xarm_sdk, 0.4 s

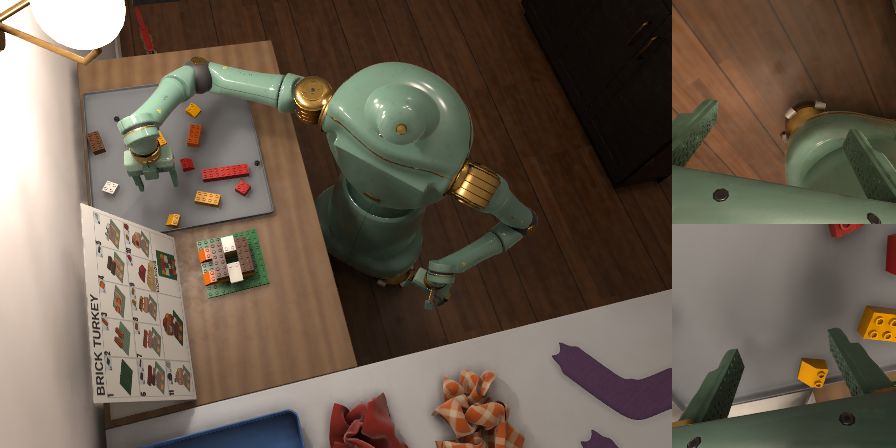R 540 -480 875, 9 8 -99, -66 75 0, 75. L 285 292 495, 1 0 -100, -1 -100 0, 110. Base. Camera 962 141 2122, -41 -12 -90, -48 87 11
right.set_servo_cartesian([539.7, -479.5, 875.4, 179.8, 7.0, -138.4])
right.set_gripper_position(577)
left.set_servo_cartesian([285.5, 292.1, 494.7, -179.9, -0.4, -0.6])
left.set_gripper_position(850)
base.move(0.0, 0.0, 0.0)

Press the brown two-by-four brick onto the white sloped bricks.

right.set_servo_cartesian([520.2, -580.1, 871.5, 179.5, 8.9, -169.2])
left.set_servo_cartesian([285.5, 292.2, 494.6, -179.9, -0.4, -0.6])
